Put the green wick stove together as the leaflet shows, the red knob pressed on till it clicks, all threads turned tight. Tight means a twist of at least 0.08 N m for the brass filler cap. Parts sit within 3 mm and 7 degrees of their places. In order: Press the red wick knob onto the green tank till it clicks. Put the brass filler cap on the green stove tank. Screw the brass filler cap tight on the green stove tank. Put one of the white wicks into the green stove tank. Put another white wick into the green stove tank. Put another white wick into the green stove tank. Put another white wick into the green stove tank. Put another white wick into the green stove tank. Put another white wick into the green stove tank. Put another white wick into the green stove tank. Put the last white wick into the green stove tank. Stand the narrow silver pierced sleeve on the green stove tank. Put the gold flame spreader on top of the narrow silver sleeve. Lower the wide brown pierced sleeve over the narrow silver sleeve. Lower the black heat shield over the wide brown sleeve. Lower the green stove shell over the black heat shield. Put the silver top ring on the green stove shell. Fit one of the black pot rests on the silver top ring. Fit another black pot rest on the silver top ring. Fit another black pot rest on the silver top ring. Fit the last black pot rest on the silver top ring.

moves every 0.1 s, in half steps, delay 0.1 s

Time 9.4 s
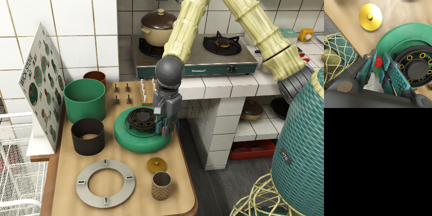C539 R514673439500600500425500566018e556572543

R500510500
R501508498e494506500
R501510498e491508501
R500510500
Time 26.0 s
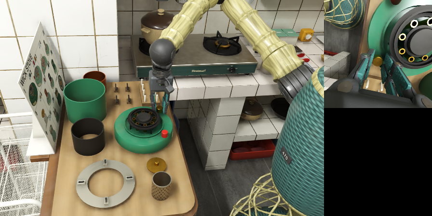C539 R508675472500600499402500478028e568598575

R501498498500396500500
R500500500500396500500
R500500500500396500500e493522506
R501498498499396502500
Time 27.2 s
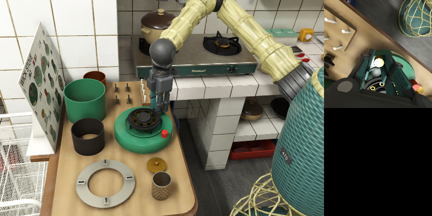C539 R509675472500600500548500412028e566607577

hold
R501498498500510500472
R501498498500524500500
R500500500500550500500
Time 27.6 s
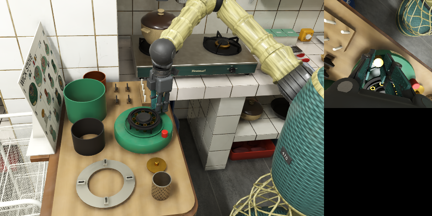C539 R509675471500600500544500410022e566607577

R500500500500576500500e503492499
R500500500500592500500
R500500500500600500500
R500500500503602499500e502484494
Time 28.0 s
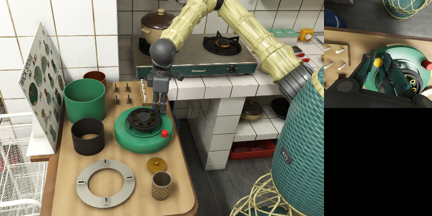C539 R509675471500600499487499401021e566605577

R500500500501604498500
R500500500501604498500
R500500500503604499500e503480493
R500500500501602498500
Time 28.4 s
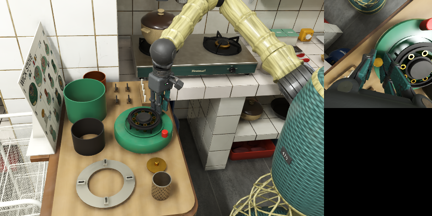C539 R509675471500600499422499438021e567601576

R500500500501602498500
R500500500501604498500e503476491
R500500500501604498500
R500500500501602498500e502478488
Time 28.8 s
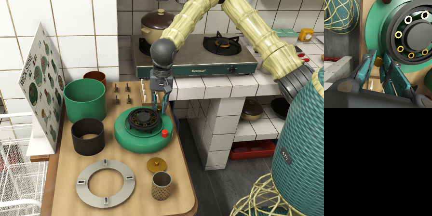C539 R509675471499600499401499510021e569597574

R500500500501602496500
R500500500501604496500e502476488
R500500500501604498500
R500500500501606498500e505472487
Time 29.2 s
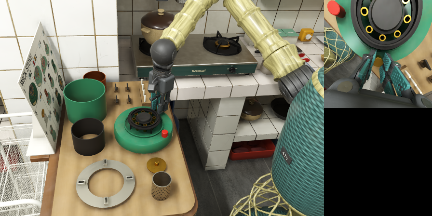C539 R509675471499600500429500570021e570592572

R500500500499608497500
R500500500499608497500e509466482
R500500500499608497500e508466479
R500500500499608497500e510466480
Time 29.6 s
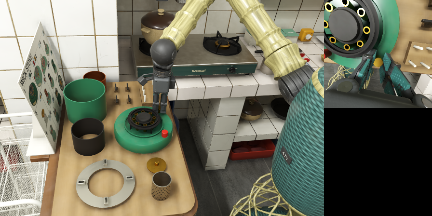C539 R509675471499600500511500599021e571584569

R500500500499606497500e510462478
R500500500501606498500e510460474
R500500500501608498500
R500500500501610498500e513452466
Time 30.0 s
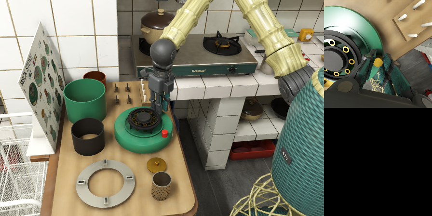C539 R509675471500600500579501561021e574576564

R500500500501610498500e512450462
R500500500501608498500e514446458
R500500500501600498500e513448454
R500500500501584498500e512454457
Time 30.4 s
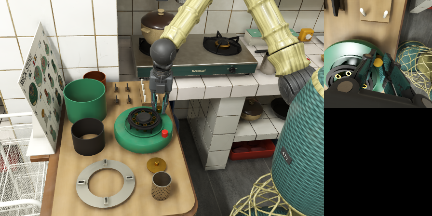C539 R509675472499600499600501494021e577565556

R501500498501562498500
R501500498501542498500e511454448
R500500500501520498500
R500500500501506498500
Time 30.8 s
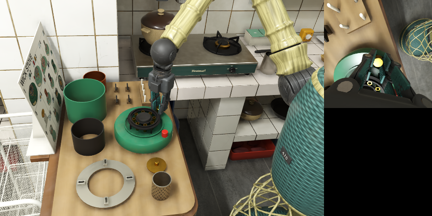C539 R509675471499600499584500446021e580555546

hold
hold
R501500498500500500500
hold
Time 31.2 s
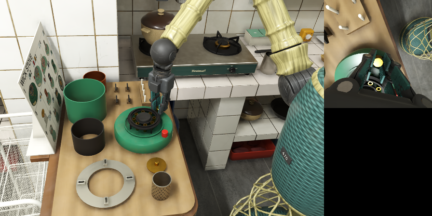C539 R509675471499600499584500445021e580554545

hold
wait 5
R501500498501490498510
R501500498501476498507
R498498499500454500500e491528531
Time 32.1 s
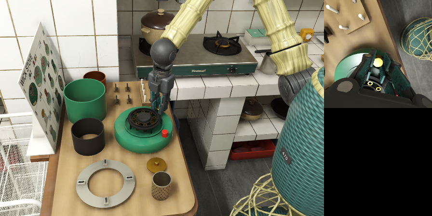C539 R509675471500600500585500447026e580554545

R500498500500430500500
R500500500500410500500e485554552
R501500498500396500500
R500500500498392499500e484560549
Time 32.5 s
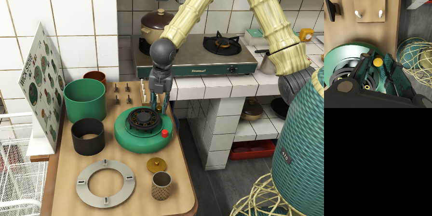C539 R509675471500600500599500484028e577562553

R501500498499392502500e483558545
R501500498499392502500
R500500500500390500500e486548531
R501500498500390500500
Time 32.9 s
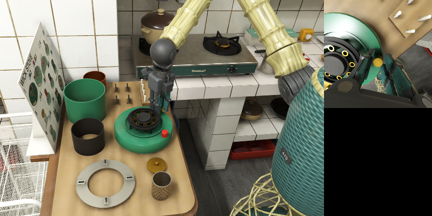C539 R509675471500600500573501568028e574574562

R500500500500392500500e488546527
R501498498499392502500
R500500500499392502500e490540522
R501500498500392500500
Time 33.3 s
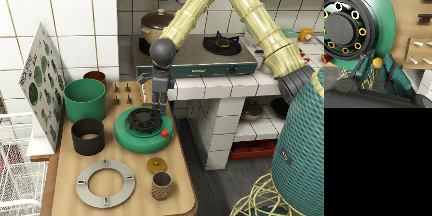C539 R509675471500600500501500600028e572583568

R501500498500394500500e491534514
R501500498500396500500
R500500500500396500500e491532514
R500498500499396502500
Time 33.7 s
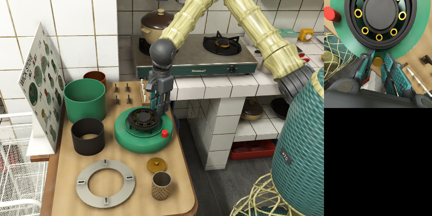C539 R509675471500600500429500570028e570590571

R501500498499398502500
R501500498500396500500e493524508
R501498498500396500500
R500500500500396500500e494526511
